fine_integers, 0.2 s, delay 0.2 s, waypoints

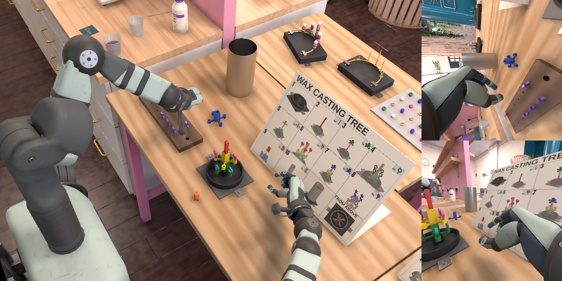R 618 20 76, -16 84 -52, 86 37 34, 16, tips 13 19 104, 13 59 105, 6 37 62, -9 34 55. L 530 364 133, -3 56 -83, -100 -6 0, 6, tips 13 -26 105, 13 -52 106, 5 -36 63, -8 -34 55. Base. Camera 65 -477 1093, 36 54 -76, 84 -54 1
61807,2023,7573,-10823,-20397,-10133,1599,1260,1944,10418,1278,5928,10529,561,3678,6199,-870,3387,5501,52959,36435,13339,-19432,18353,5856,603,1279,-2566,10471,1296,-5220,10587,507,-3637,6255,-808,-3364,5543,0,0,0

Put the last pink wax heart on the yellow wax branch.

61818,2033,7566,-10842,-20406,-10104,1575,1271,1928,10420,1275,5917,10525,559,3692,6206,-868,3375,5460,53070,41509,11683,-19182,18090,6131,570,1276,-2577,10471,1348,-5292,10594,472,-3662,6175,-806,-3364,5552,29,-44,5
